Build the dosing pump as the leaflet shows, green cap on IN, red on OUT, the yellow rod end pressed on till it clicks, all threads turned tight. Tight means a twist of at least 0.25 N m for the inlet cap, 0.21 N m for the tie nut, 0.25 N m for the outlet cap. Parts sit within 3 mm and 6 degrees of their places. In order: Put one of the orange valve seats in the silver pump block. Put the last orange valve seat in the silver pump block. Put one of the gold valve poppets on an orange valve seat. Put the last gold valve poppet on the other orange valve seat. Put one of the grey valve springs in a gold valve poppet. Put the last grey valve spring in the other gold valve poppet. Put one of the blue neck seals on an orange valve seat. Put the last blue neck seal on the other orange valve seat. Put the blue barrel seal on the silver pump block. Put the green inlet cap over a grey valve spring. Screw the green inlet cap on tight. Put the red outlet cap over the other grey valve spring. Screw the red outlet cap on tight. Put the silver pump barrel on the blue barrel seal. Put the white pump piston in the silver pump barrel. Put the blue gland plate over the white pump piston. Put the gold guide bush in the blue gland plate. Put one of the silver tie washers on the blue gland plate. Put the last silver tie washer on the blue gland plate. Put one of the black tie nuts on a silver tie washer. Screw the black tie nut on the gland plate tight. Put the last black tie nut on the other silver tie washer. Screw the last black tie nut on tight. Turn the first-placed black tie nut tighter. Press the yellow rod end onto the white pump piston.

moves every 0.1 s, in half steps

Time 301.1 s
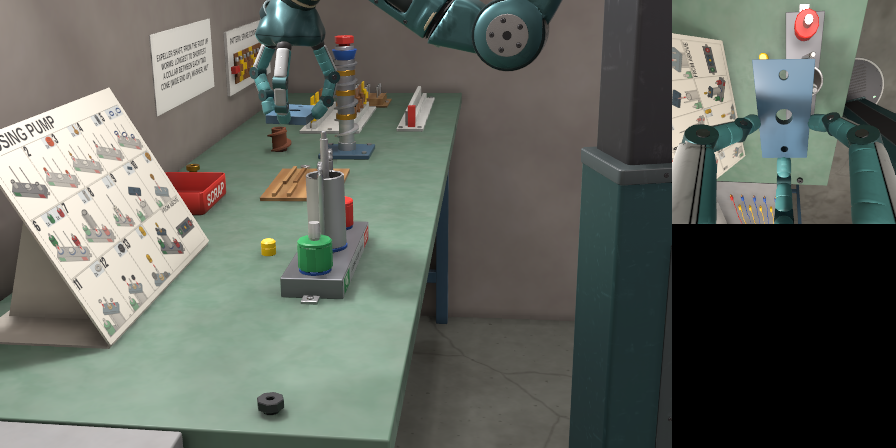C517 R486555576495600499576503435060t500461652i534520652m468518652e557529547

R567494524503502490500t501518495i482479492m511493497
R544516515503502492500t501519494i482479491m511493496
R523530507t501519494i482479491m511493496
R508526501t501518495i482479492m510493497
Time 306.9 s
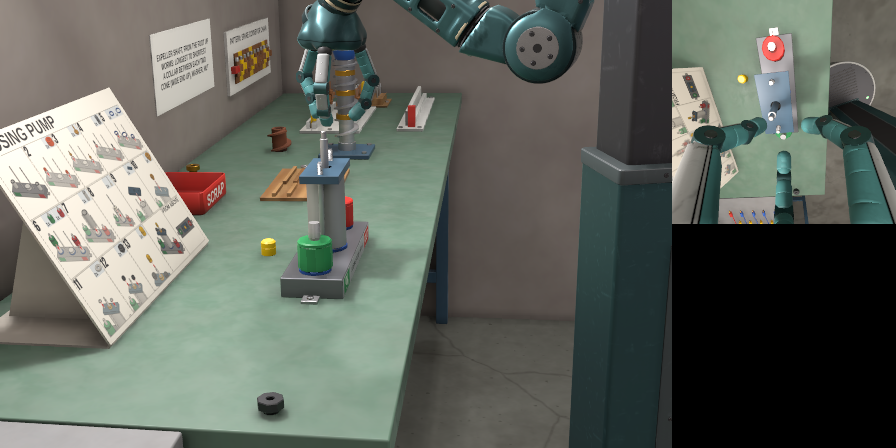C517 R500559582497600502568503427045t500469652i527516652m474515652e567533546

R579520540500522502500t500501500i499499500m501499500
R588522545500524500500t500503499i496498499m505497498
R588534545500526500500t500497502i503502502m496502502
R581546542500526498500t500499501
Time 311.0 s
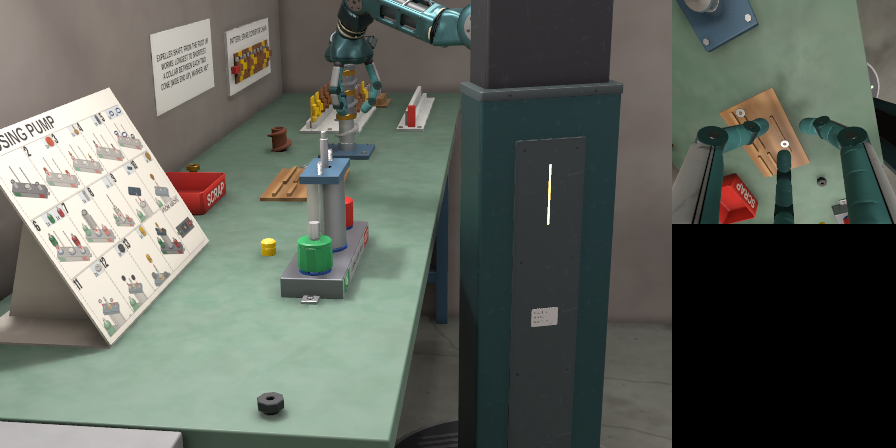C517 R507581723500600504545504411042t500470653i526515653m475515653e569537669

B505500520
B507500528
B510501536
B512501544
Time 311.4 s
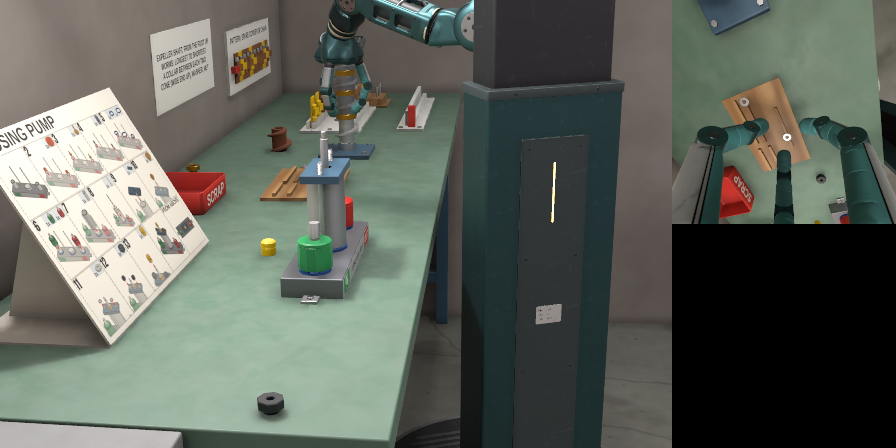C517 R501581720499600504552504415042t500470653i526515653m475515653e567537672

R498500499 B513501551
R499500497 B515501557
B517501563
B518501568
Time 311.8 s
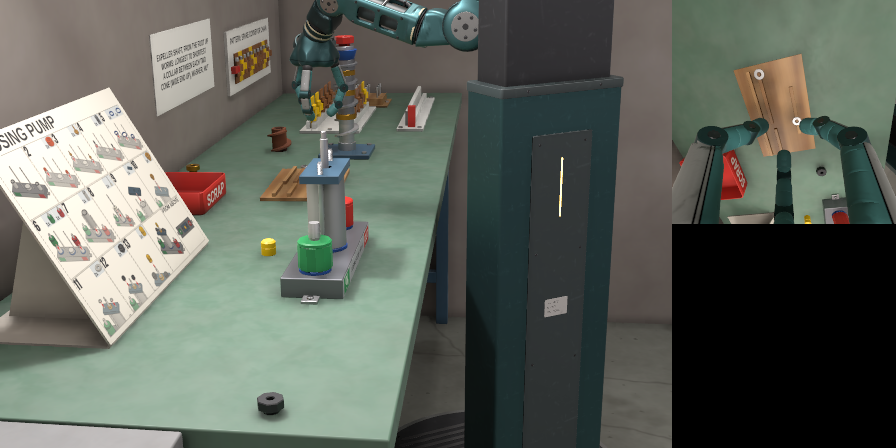C517 R488581712498600504566504425042t500470653i526515653m475515653e561537676

B519501572
B520502576
B521502579
R500500497 B521502580
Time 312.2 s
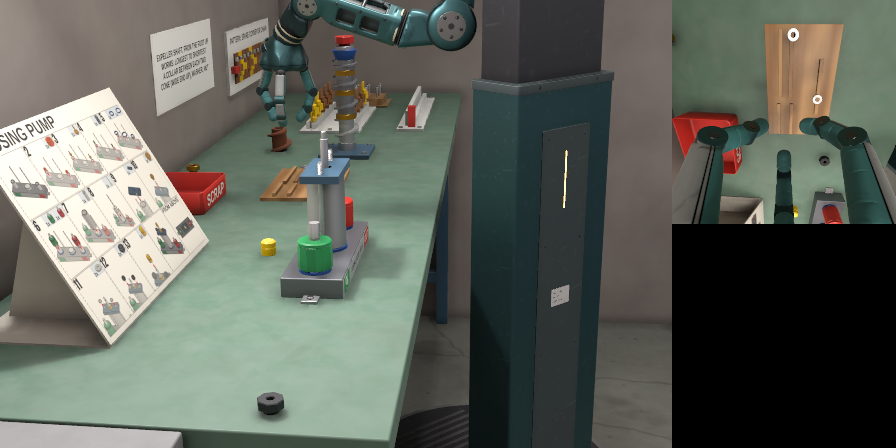C517 R473581698498600504581504442042t500470653i526515653m475515653e553537680

B521502581
B521502582
B522502581
B522502580
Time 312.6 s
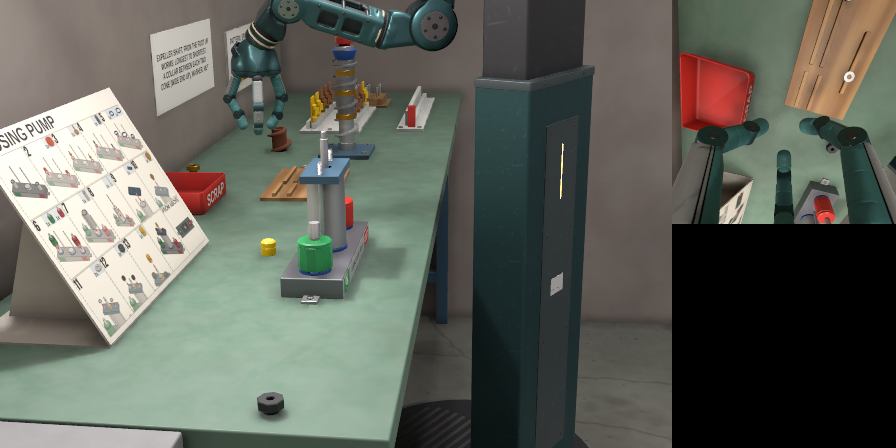C517 R461581680497600503593504464042t500470653i526515653m475515653e543537682

B521502577
B519502574
B518502571
B517502566
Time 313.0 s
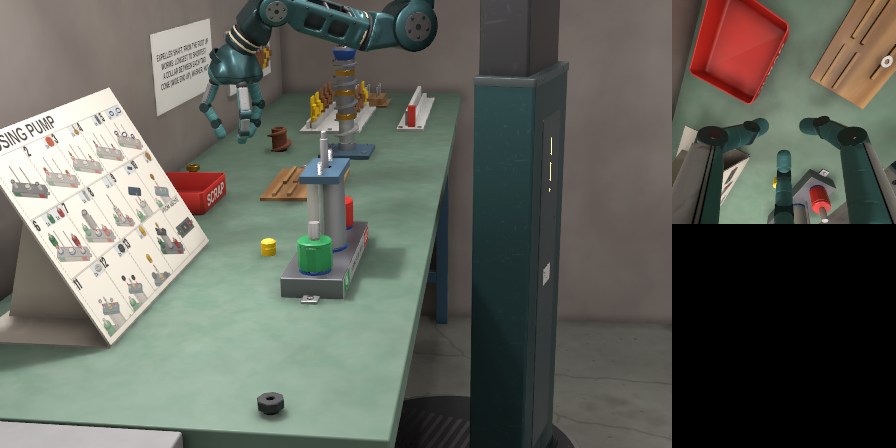C517 R454581660496600502599504486042t500470653i526515653m475515653e533537681

B516502561
B515501555
B513501548
B511501541
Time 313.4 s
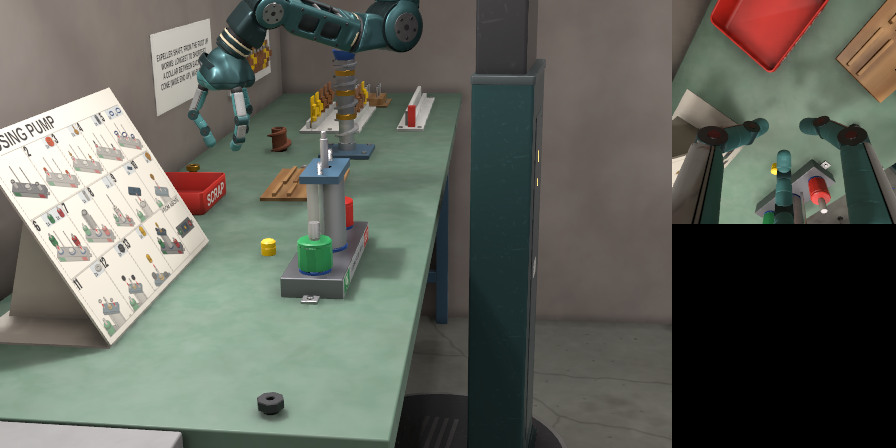C517 R451581646496600502600504503042t500470653i526515653m475515653e526537680

R500498502 B509501535
B506501527
B504501519
B502501512
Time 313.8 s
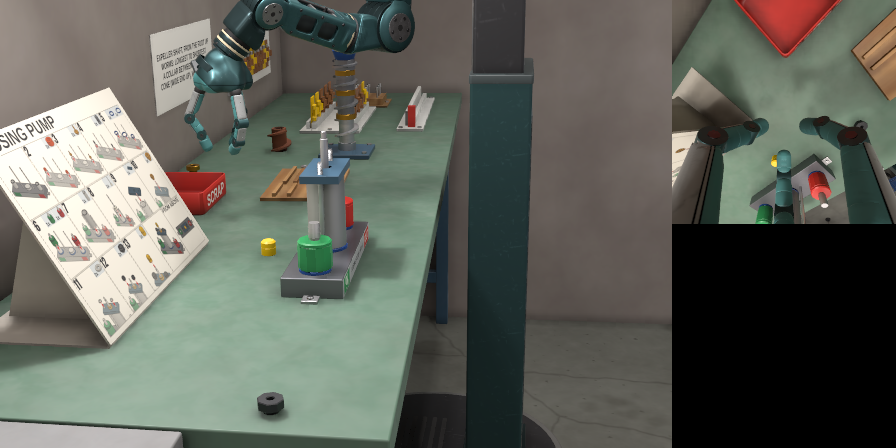C517 R451581638496600501599504512042t500470653i526515653m475515653e523537678

R500500502
hold
hold
hold
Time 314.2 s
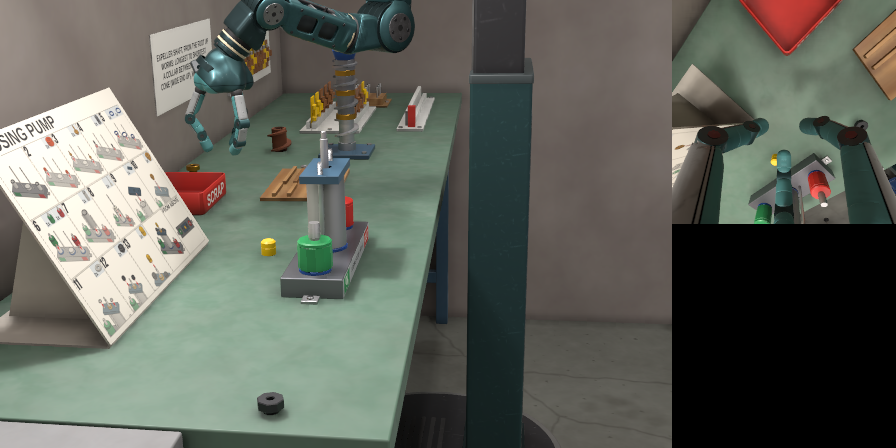C517 R452581638496600501599504512042t500470653i526515653m475515653e523537678

R494502517500506500500 B500500500
R488506540498514502500
R479510566498524502500
R474514585498532502500
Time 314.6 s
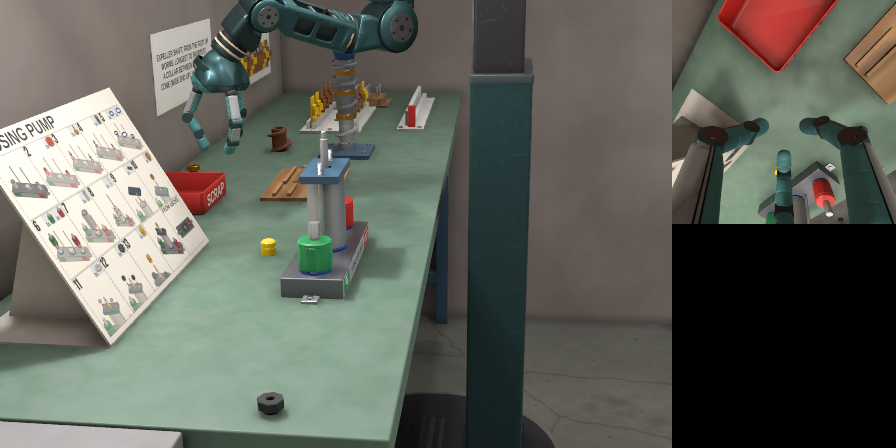C517 R448582648495600501600505499042t500470653i526515653m475515653e525537680

R470516596498536502500
R470516597499536504500
R470516599499536504500
R471516601499536504500
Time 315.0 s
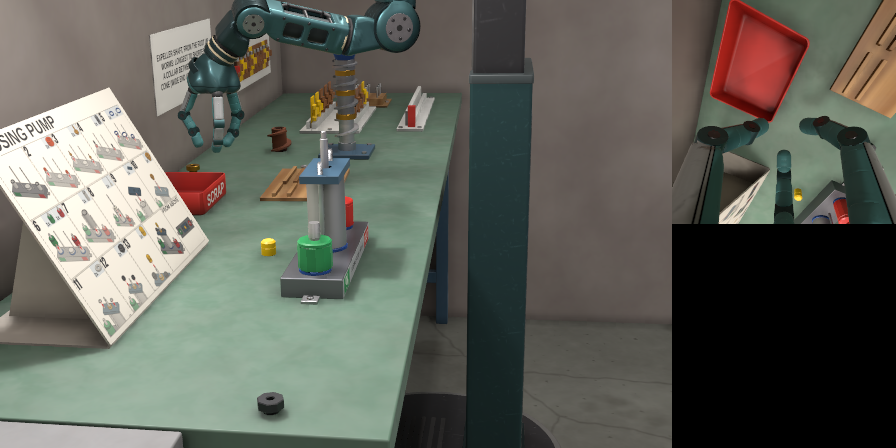C517 R442586670493600500596507472042t500470653i526515653m475515653e526537681

R471514601501538504500
R473514601500538502500
R473514601500536502500
R475518601501536504500
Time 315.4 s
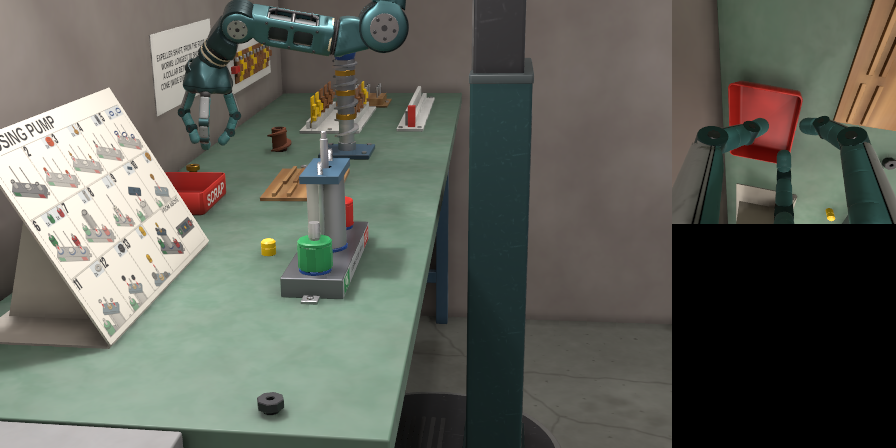C517 R436589692491600501584508447042t500470653i526515653m475515653e522537681

R475520601499538504500
R475524601498538502500
R472524599498536502500
R472526597499536504500
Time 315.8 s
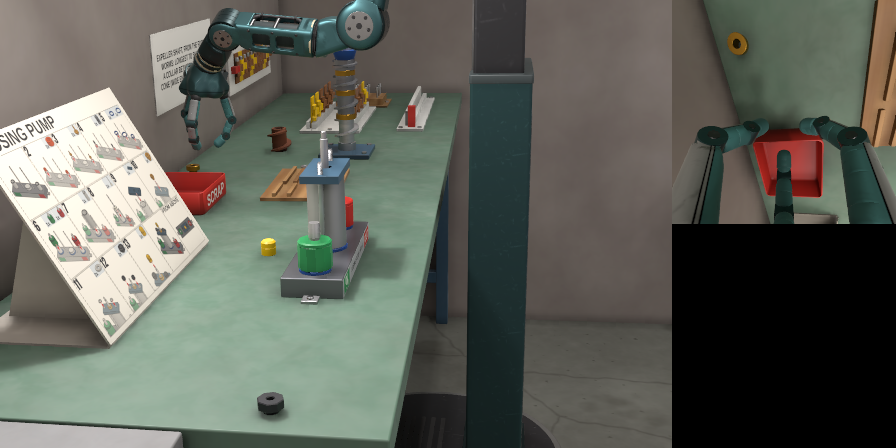C517 R430594714490599501566508425042t500470653i526515653m475515653e514536684

R472528597499536504500
R472530597499536504500
R473530593499536504500
R476528584499532504500
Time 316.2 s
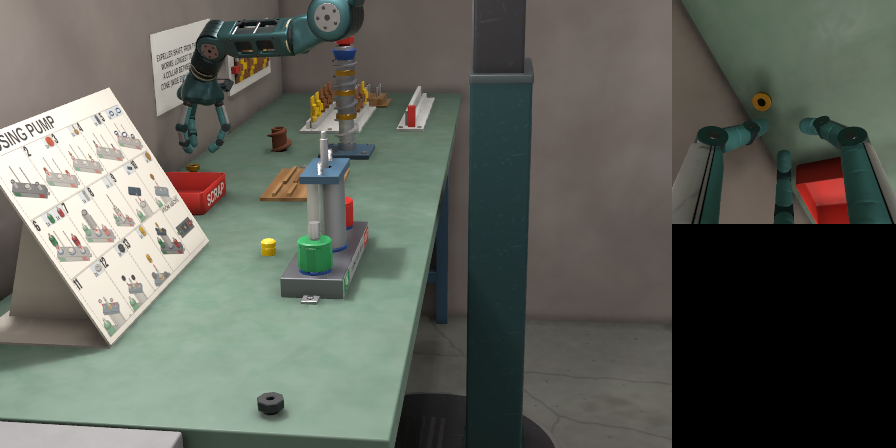C517 R425601734487599502544507410042t500470653i526515653m475515653e501532692

R481520565498526502500
R486514544498518502500
R493506521
hold
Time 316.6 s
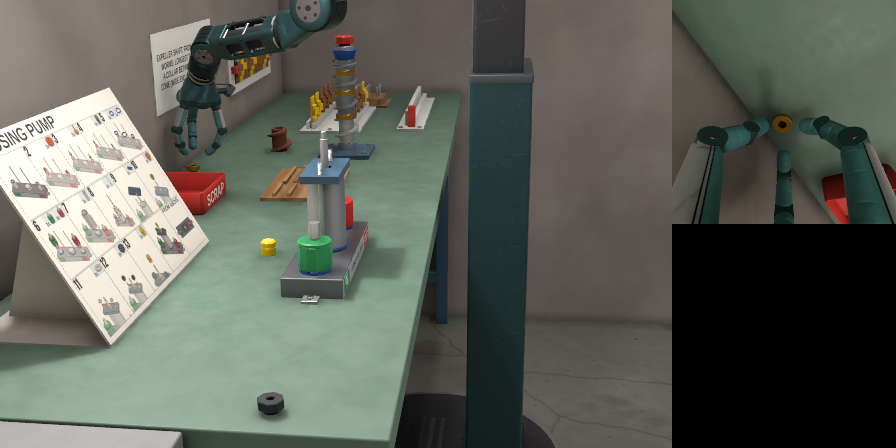C517 R422604743486599502534506406042t500470653i526515653m475515653e493528698

hold
hold
R496512499
R492526499
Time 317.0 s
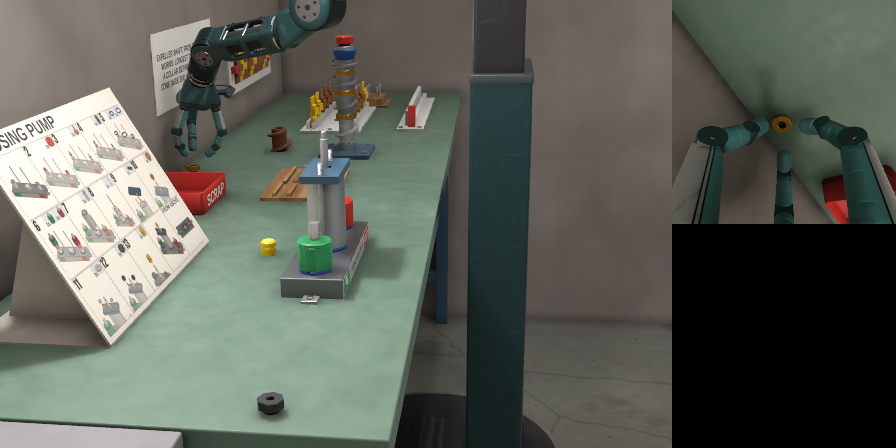C517 R422605742486599502534507406042t500470653i526515653m475515653e492528698

R490536499
R492540499
R494532501
R496522501
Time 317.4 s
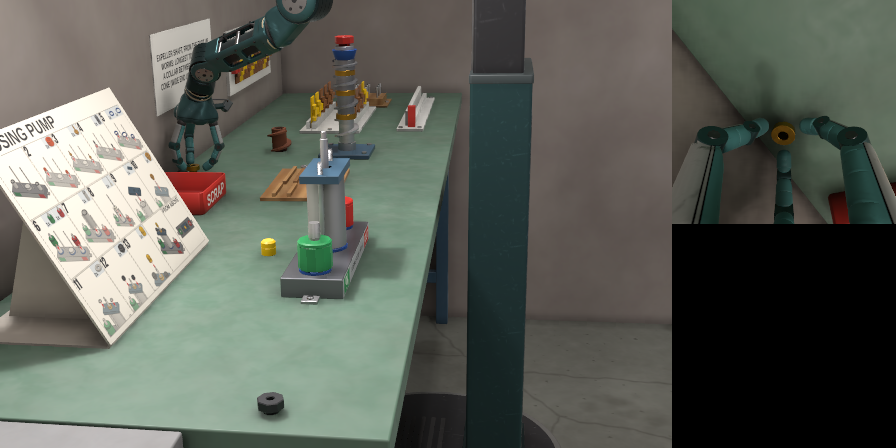C517 R420613742486599502534507406042t500470653i526515653m475515653e486524700

hold
R500502500
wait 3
Rt500503500i497499500m503498500
Rt500505500i496497500m505497500
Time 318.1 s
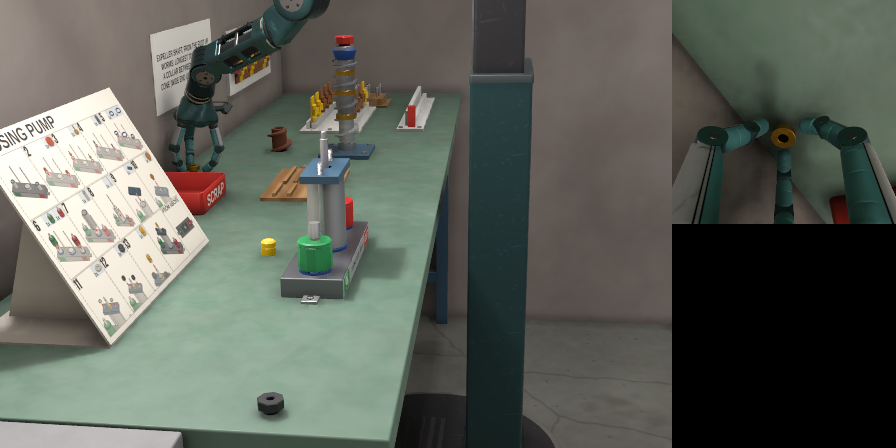C517 R420614742486599502534507406041t500471653i526515653m475514653e485523701

Rt500505500
Rt500505500i495497500m505497500
Rt500505500i495497500m505497500
Rt500505500m505497500
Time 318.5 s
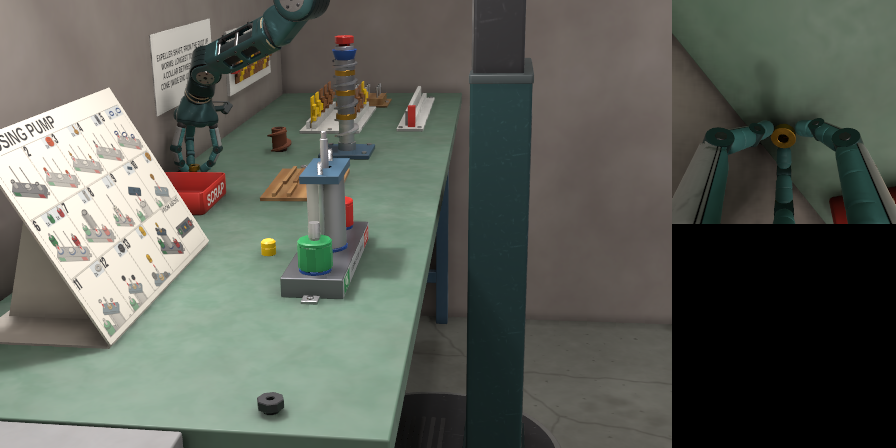C517 R420614742486599502534507406028t500477653i520512653m481511653e485523701

Rt500503500i495497500m505497500
Rt500503499i496498498m504498498
Rt500507497i491495496m509495495
Rt500511495i487492493m514492492
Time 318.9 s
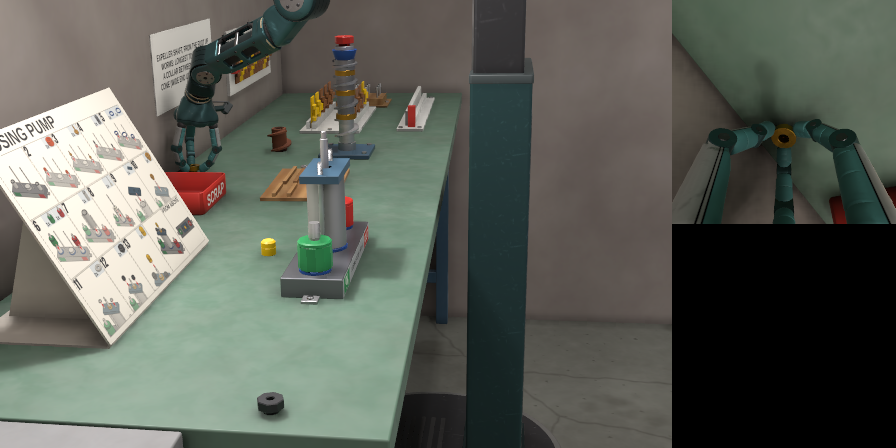C517 R420614742486599502534507406025t500479653i518511653m482510653e485523701

Rt500512495i486492493m515491492
Rt500511495m514492493
hold
hold
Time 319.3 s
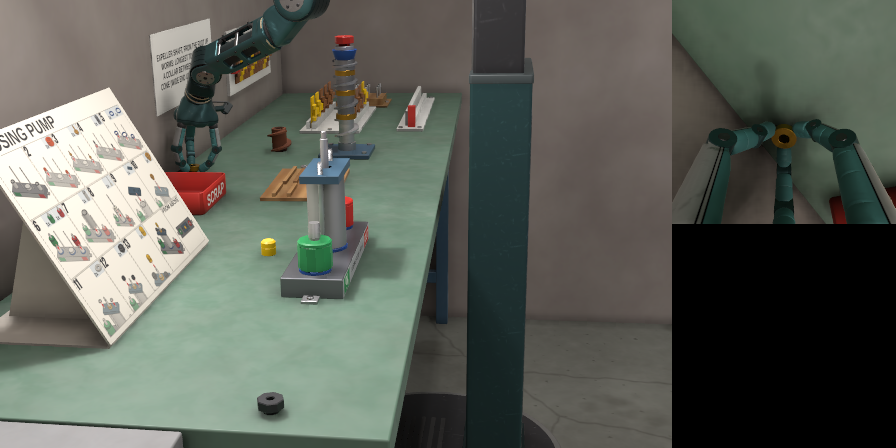C517 R420614742486599502534507406024t500480652i518510652m483510652e485523701

R502484500500502500500
R504468497500506502500
R509456491498520510500
R515452480496532517500
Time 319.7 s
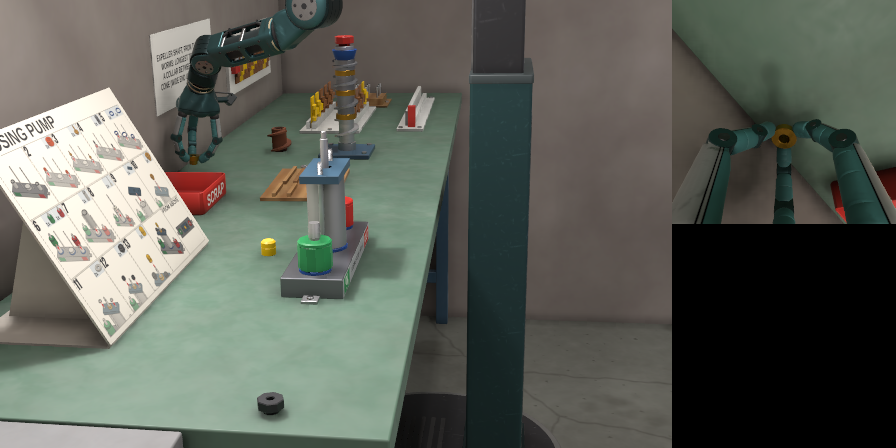C517 R421606741482598503524507403024t500480652i518510652m483510652e491527698

R521456463494542517500
R523462448494546515500
R526468442492548511500
R525474440491548505500
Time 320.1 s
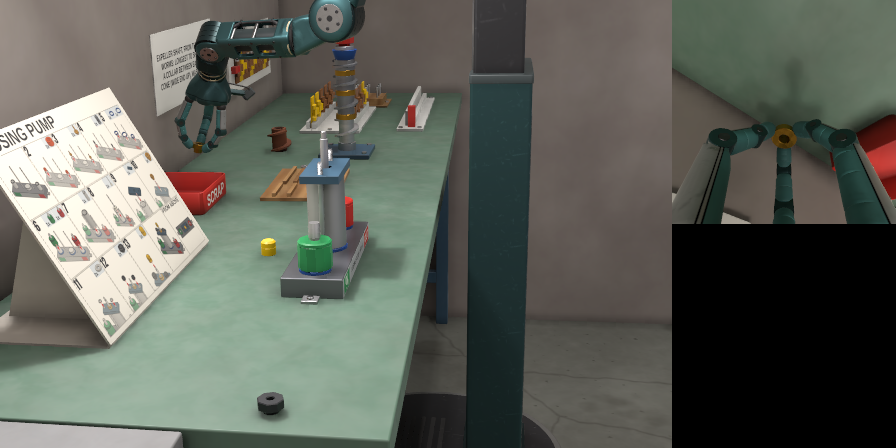C517 R426598730473596506489503401024t500480652i518510652m483510652e501533690

R523474440488548498500
R519474440486548490500
R510476446485542482500
R503480453485536478500
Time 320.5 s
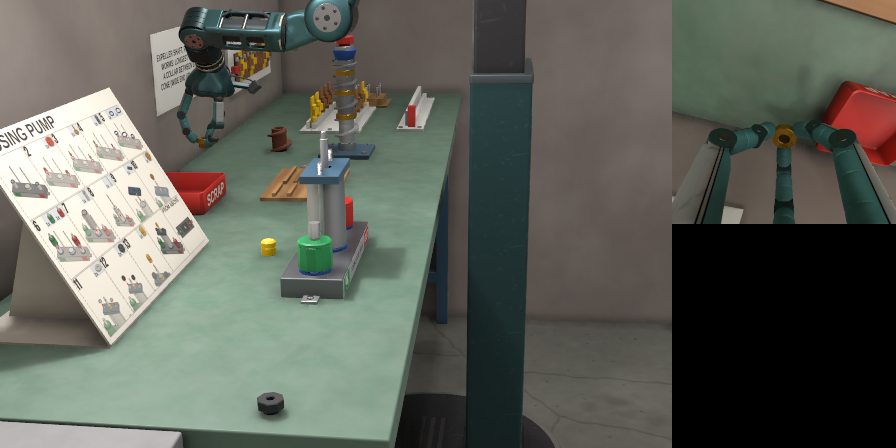C517 R430593718483598504457496410024t500480652i518510652m483510652e499532687

R499488464487526480500
R498494476490518485500
hold
R500498498497502496500
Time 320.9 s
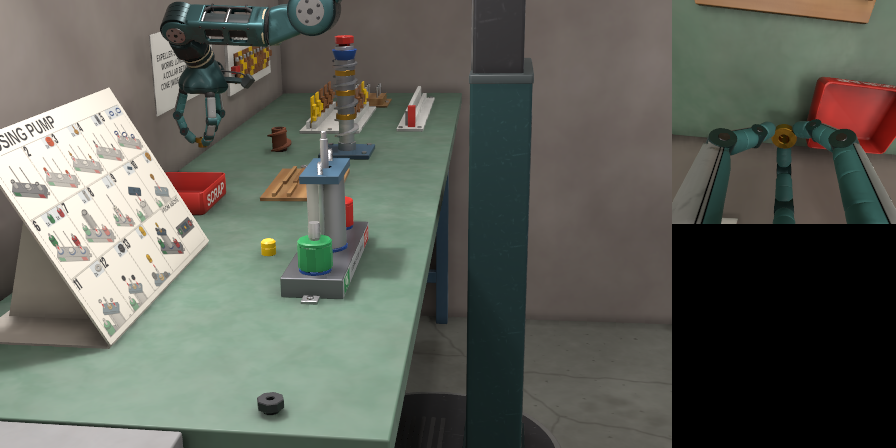C517 R431592713491600500446496416024t500480652i518510652m483510652e491529687

hold
hold
hold
hold
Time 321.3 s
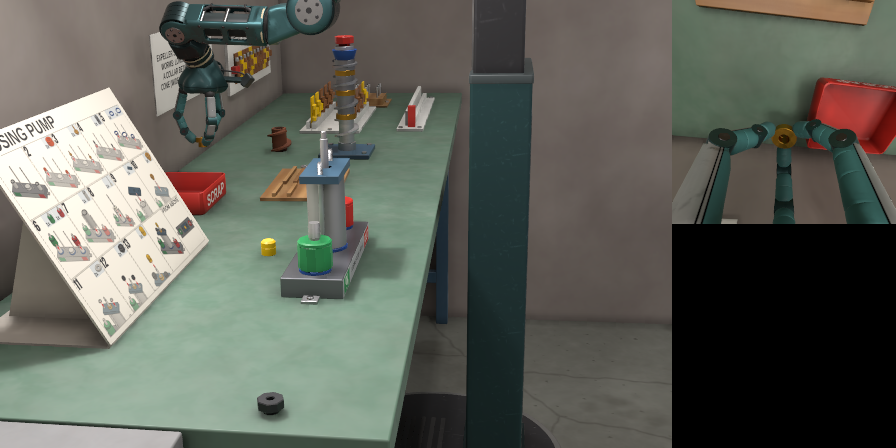C517 R431592713492600500446496416024t500480652i518510652m483510652e491528688

hold
R500502500
hold
hold
hold
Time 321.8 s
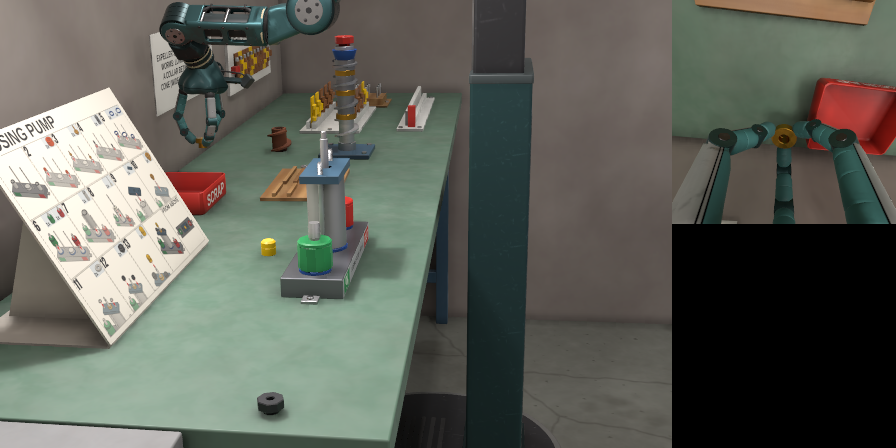C517 R431593713492600500446496416024t500480652i518510652m483510652e490528688

B498500503
B490500513
B480499528
R504496497 B470499544
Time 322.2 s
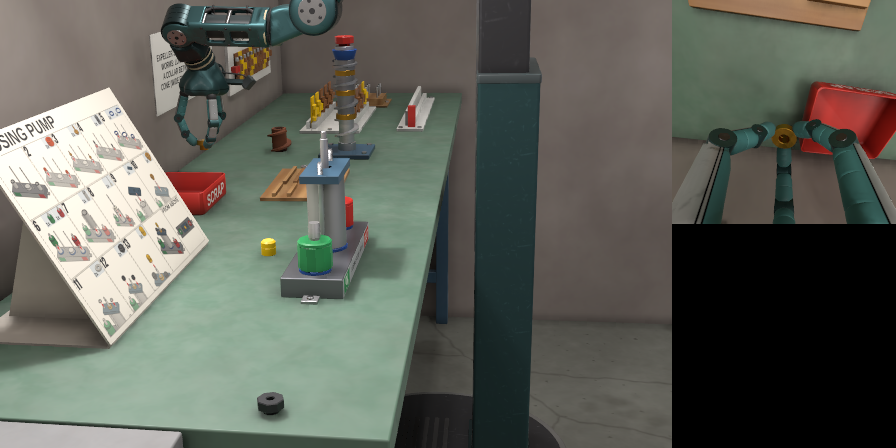C517 R432593708493600499449496414024t500480652i518510652m483510652e494528685

R508494495 B461498555
B454497564
B449497571
B447496573
